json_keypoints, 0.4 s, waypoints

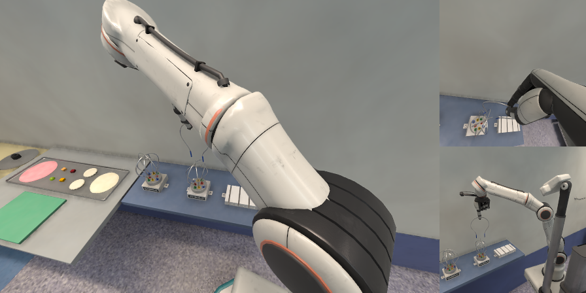R 409 470 419, 1 -1 -100, 98 -22 1, 0, tips 21 56 176, 23 75 178, 9 64 89, -14 61 80, -31 59 73. Base. Camera 19 193 691, 71 31 -63, 40 -92 0
{"arm": {"points": [407.1, 470.8, 539.3, 398.8, 471.9, 419.2, 418.3, 467.5, 419.5], "thumb": [20.9, 55.5, 176.1], "index": [23.3, 75.5, 177.8], "middle": [9.4, 64.4, 89.3], "ring": [-14.1, 60.8, 79.8], "little": [-31.0, 59.0, 72.6]}, "base": [0.0, 0.0, 0.000]}

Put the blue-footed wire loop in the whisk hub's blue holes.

{"arm": {"points": [406.5, 477.3, 539.0, 397.2, 478.1, 419.0, 416.5, 473.0, 419.1], "thumb": [22.3, 65.1, 173.2], "index": [24.6, 66.1, 174.4], "middle": [9.3, 63.6, 89.9], "ring": [-14.3, 61.2, 79.4], "little": [-30.2, 58.4, 72.6]}, "base": [-0.2, -0.2, 0.000]}
